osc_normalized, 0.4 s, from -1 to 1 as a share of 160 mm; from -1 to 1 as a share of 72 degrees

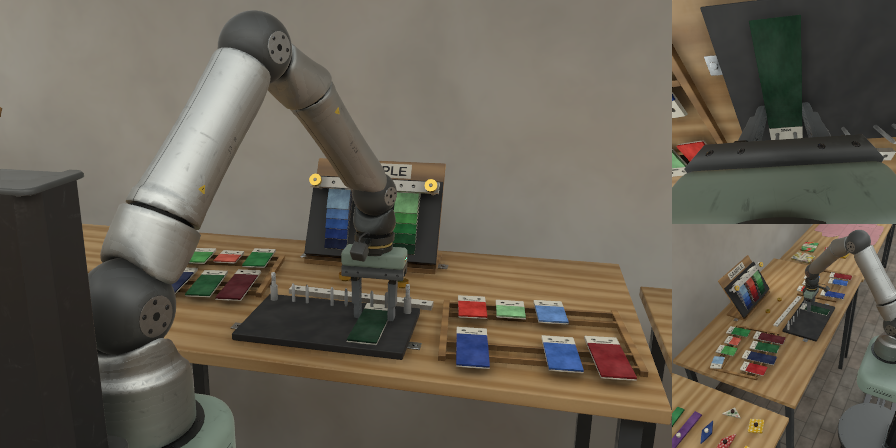R 507 -201 27, 0 -1 -100, -1 100 -1, 51. Base. Camera -618 -448 533, 92 26 -28, 27 -96 -1

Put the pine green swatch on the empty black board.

[-0.001, 0.000, -0.003, 0.001, -0.002, 0.000, -0.20, 0.000, 0.000, 0.000]
